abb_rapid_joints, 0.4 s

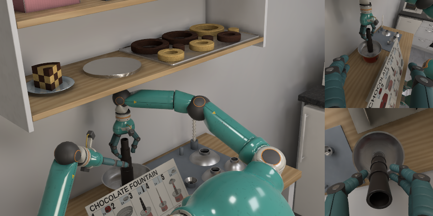R joints 123 30 -101 47 -56 91 141, 579 -57 1119, 0 1 -100, 22 98 1, 47, tips 0 -33 145, 12 31 146, -12 31 147. L joints 56 71 8 120 -67 83 -90, 385 181 1254, 35 -75 -56, -91 -42 0, 126, tips 0 75 145, 12 -74 147, -12 -74 147. Torso joints 477. Base. Camera -709 924 2002, 67 -62 -40, -69 -72 -4
T_ROB_R: MoveAbsJ [123.2,30.0,-100.7,46.7,-55.6,91.4,141.2], vmax, fine, tool0;
T_ROB_R: g_MoveTo 47.0;
T_ROB_R: Set_thumb [0.0,-32.8,145.0];
T_ROB_R: Set_index [11.5,31.4,145.8];
T_ROB_R: Set_middle [-11.5,31.2,146.6];
T_ROB_L: MoveAbsJ [56.5,70.9,8.0,120.0,-66.8,82.8,-90.2], vmax, fine, tool0;
T_ROB_L: g_MoveTo 126.1;
T_ROB_L: Set_thumb [0.0,75.2,145.4];
T_ROB_L: Set_index [11.5,-74.1,146.5];
T_ROB_L: Set_middle [-11.5,-74.1,146.5];
Set_torso [477.0];
Set_base [0.0,0.0,0.0];

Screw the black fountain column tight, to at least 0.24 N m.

T_ROB_R: MoveAbsJ [122.8,30.0,-100.2,46.4,-56.1,91.7,136.4], vmax, fine, tool0;
T_ROB_R: g_MoveTo 42.0;
T_ROB_R: Set_thumb [0.0,-28.9,146.0];
T_ROB_R: Set_index [11.5,26.9,146.7];
T_ROB_R: Set_middle [-11.5,26.8,146.5];
T_ROB_L: MoveAbsJ [56.4,70.9,7.9,120.0,-66.9,82.8,-90.2], vmax, fine, tool0;
